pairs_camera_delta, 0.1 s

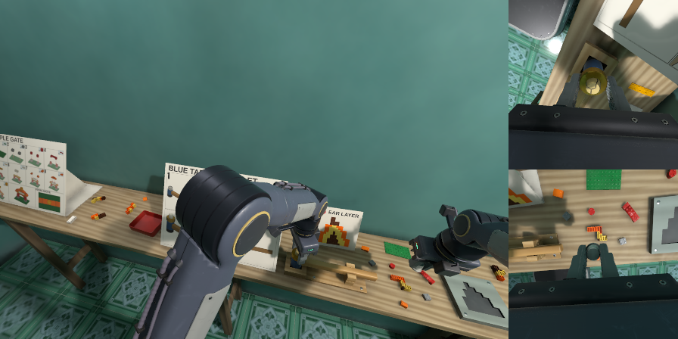R 440 252 562, 7 62 78, 97 15 -20, 19. L 137 259 653, 1 80 60, -18 -59 79, 39. Base. Camera 681, 0 -80 -60

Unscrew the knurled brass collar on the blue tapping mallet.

R: position x=+0 y=+0 z=+0 grip=-19 | L: position x=+0 y=+0 z=+0 rotation rx=-0.3 ry=-6.5 rz=-4.9 grip=+11 | base forward=+0 left=+0 turn_left=+0.0
